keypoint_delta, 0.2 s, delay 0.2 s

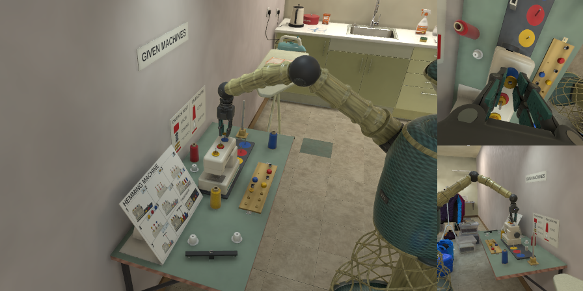R 49 918 1585, -1 100 0, 96 1 -29, 23. Base. Camera 1933, 1 54 84, 100 -2 0

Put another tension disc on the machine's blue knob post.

R500528501521500493478500506
